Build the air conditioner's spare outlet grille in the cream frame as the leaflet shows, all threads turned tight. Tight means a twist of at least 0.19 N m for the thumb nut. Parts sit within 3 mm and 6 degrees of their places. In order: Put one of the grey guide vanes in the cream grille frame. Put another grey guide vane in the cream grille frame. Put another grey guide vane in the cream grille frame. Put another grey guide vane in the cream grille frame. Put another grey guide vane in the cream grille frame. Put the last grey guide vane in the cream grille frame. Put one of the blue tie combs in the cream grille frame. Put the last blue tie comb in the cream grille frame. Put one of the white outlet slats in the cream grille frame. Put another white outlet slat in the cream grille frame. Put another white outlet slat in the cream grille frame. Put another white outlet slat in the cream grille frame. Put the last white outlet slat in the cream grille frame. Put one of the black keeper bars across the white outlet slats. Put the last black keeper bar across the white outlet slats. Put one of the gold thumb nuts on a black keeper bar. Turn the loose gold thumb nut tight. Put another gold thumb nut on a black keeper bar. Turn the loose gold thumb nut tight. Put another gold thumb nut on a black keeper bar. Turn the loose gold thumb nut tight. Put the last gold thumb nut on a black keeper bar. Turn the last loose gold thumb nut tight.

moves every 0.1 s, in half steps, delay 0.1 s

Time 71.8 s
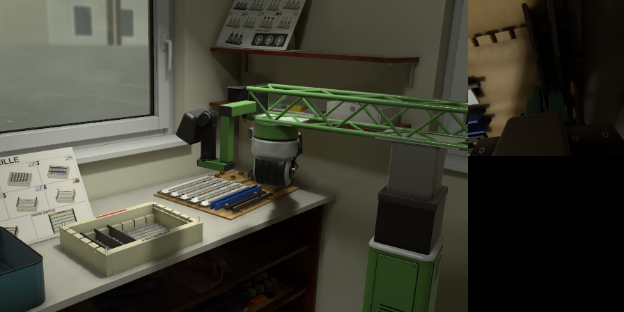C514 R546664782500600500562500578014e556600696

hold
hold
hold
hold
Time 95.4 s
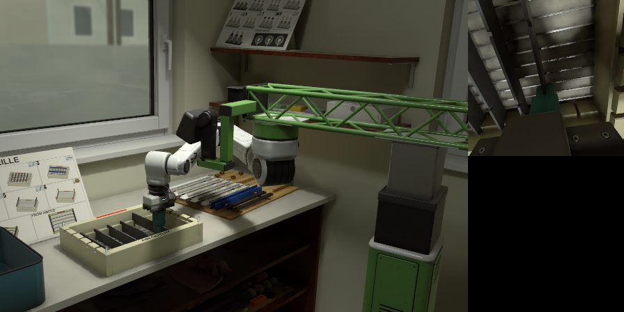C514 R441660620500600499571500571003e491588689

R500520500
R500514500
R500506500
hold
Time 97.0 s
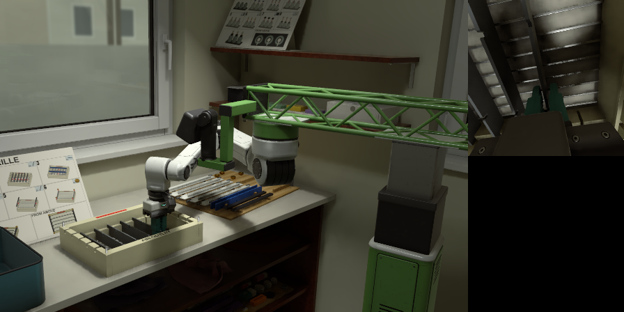C514 R441665620500600499571500571014e490591689

R501478498
R502458501
R504442508
R507438521
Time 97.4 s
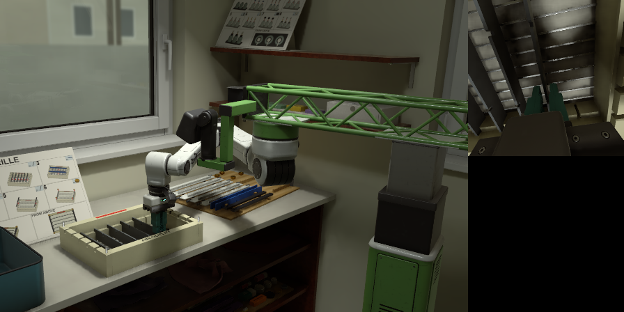C514 R441659620500600499571500571014e491589689

R516440548500502500500e558456518
R525446578501504498500e584460526
R533458597501504498500e601472527
R535470604501504498500e607488526
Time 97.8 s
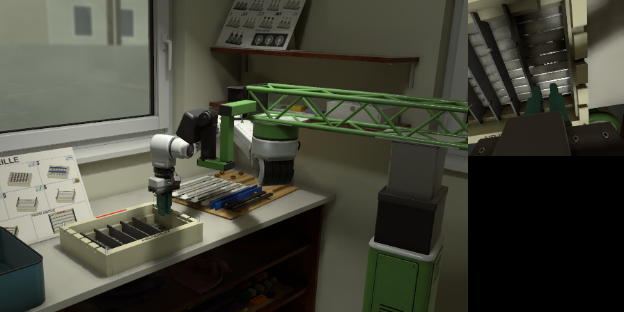C514 R445647632500600500572500570014e502580693

R537480608e606498520
R539486608501504498500e606498515
R545492607e603500508
R549496605
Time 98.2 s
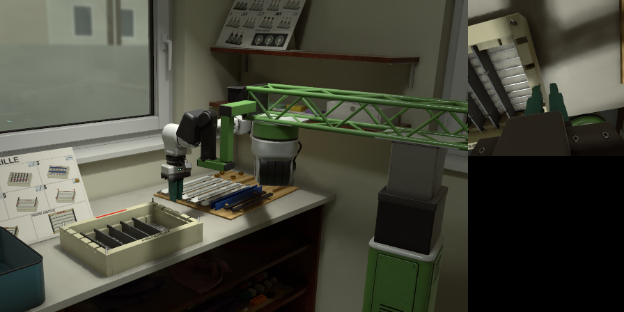C514 R453643655501600500574499568014e525579697

R553500603
R556504600503500500500
R559506600e586512489
R560508598501498498500e578508485
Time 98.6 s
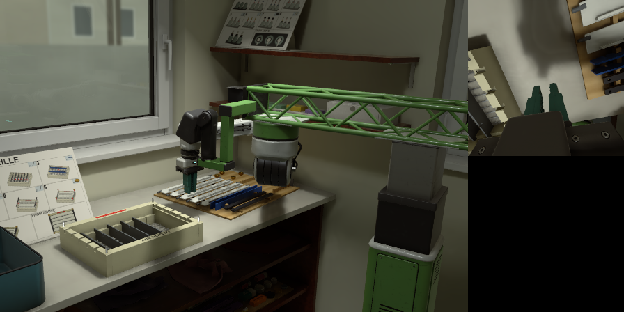C514 R464643677501600501574499568014e545581697

R563510598501498498500e572510483
R564512597
R566514593503498500500
R566514593
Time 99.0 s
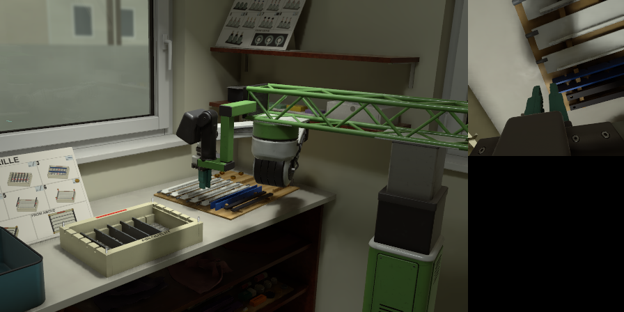C514 R478646697501600501573498568014e561584694

R568514592501496498500e548512482
R568516592501496498500e542508482
R568516592e535512485
R569518590501498498500e527518488
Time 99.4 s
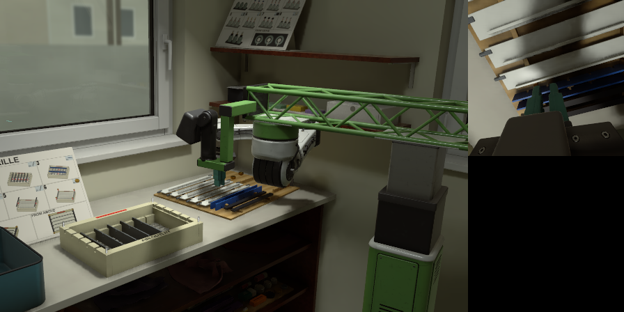C514 R492649717502600502571498570014e572588690

R569518590502496497500e524514489
R572516590504496498500e516510492
R572516590503496500500e512510494
R572516590501496498500
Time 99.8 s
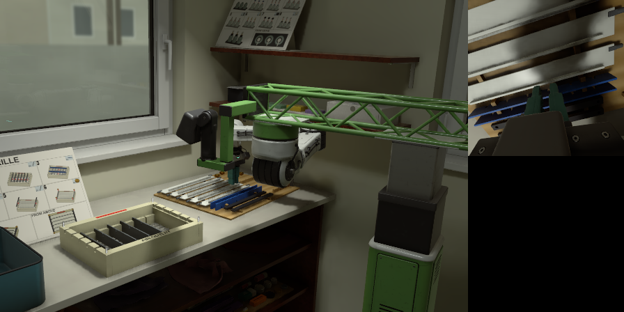C514 R505653734503600503570496572014e577591688

R573514588501496498500
R574514587
R577512587503496500500e489508507
R577510584e484506510
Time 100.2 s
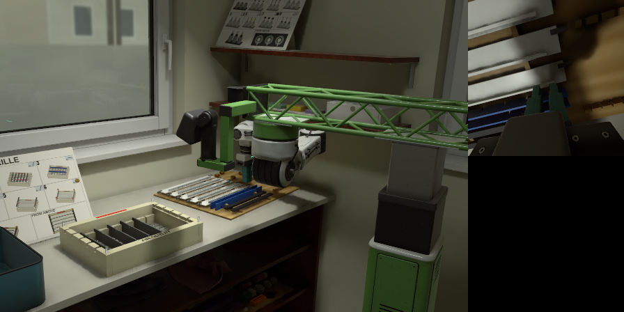C514 R522656755503600503568496574014e577594688

R578506582502496497500e476508511
R580506579502496497500e468510518
R585502573501496498500e468508511
R589488565503496500500e468498515
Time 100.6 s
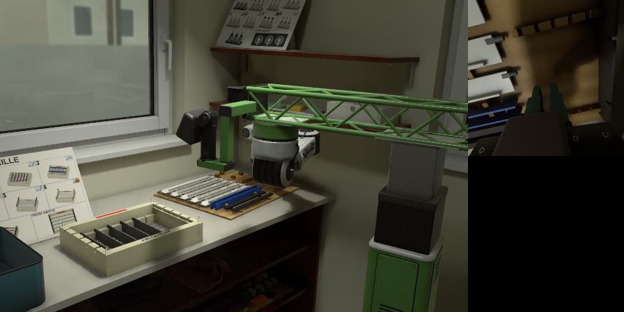C514 R539658772504600504565495576014e572597691

R584488551503496500500
R576484542502496497500
R559494532501496498500
R538496523
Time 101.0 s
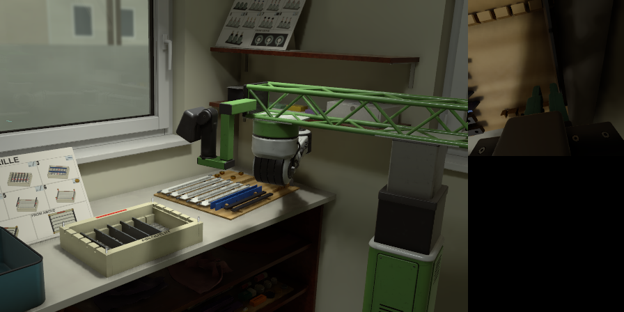C514 R557656783504600505563494578014e565597694

R520498511
R505498504501500498500
hold
hold
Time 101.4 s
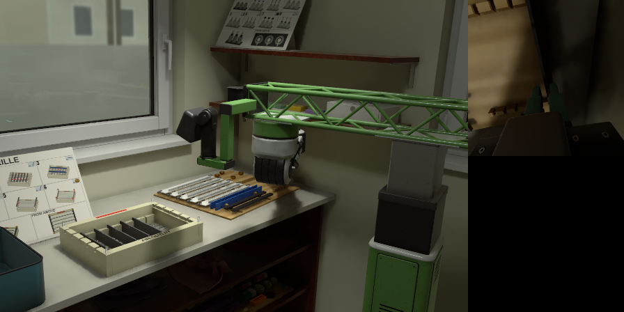C514 R561656785504600505562493578014e559597696

hold
hold
R500512500
R502522501
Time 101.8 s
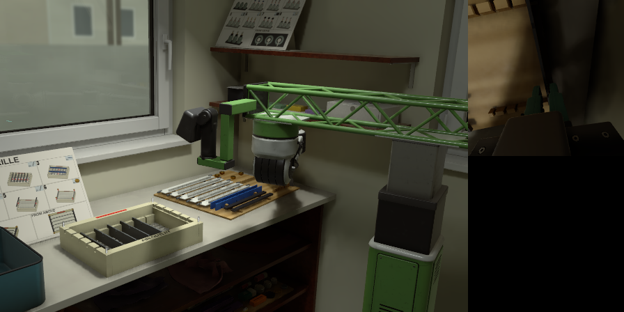C514 R561656785504600505562493578014e559597695

R502530501
R502528501
R502526501
R502520501
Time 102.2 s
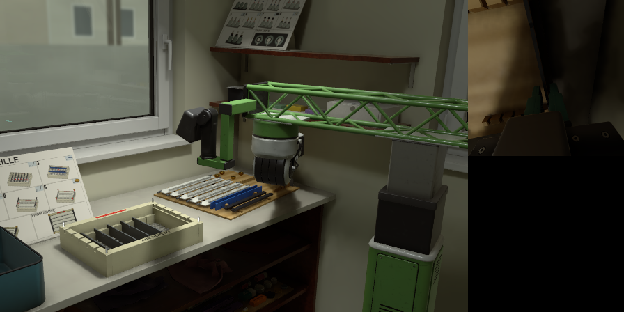C514 R561662785504600505562493578014e558600696

R500512500
hold
hold
R500500500503500500486
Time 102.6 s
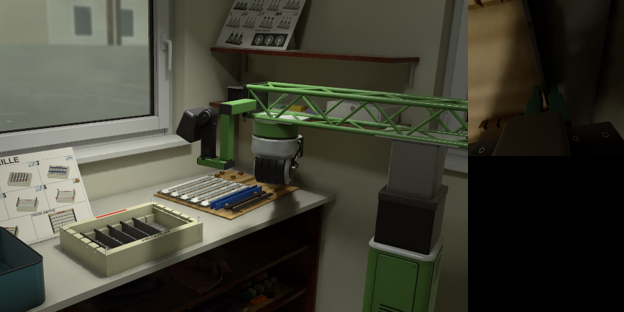C514 R561664785504600505562493578014e557602696

hold
R503500500500500500500
hold
hold
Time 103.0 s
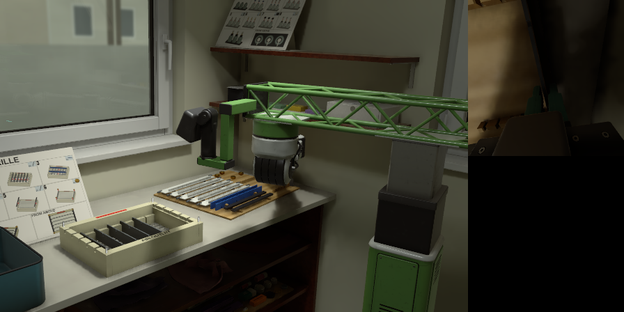C514 R561664785505600506562493578008e559602695

R500498500
hold
hold
R500482500
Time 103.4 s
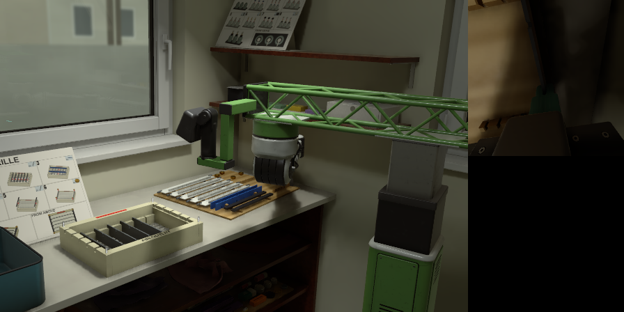C514 R561664785504600506562493578003e558602696

R498468499
R494468495500498500500
R486482489500494500500
R466486475500488500500
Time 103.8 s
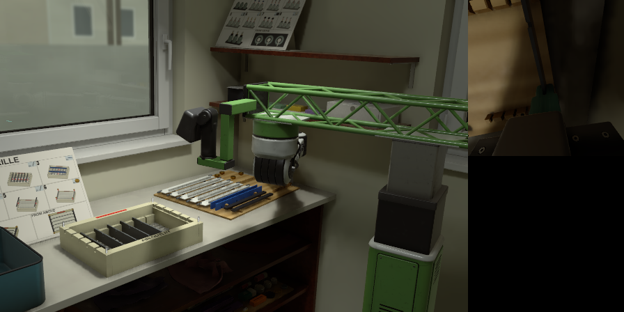C514 R560659784505600506561493579003e561599695

R449488462498482499500e557484479
R435490451497476500500
R428492446497474500500
R428492446497474500500
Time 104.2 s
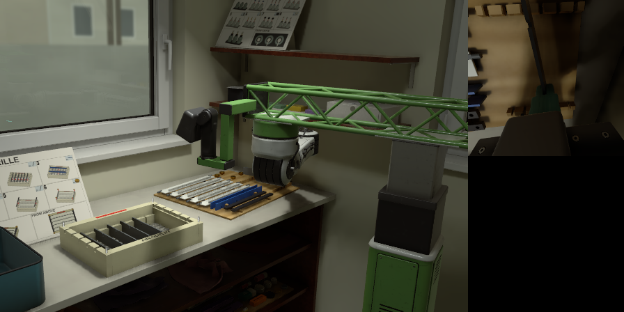C514 R549657776505600506550493587003e571597691

R431492448497476500500
R439492449497476500500
R441490448497472500500e516486490
R441488443497470500500e515484491
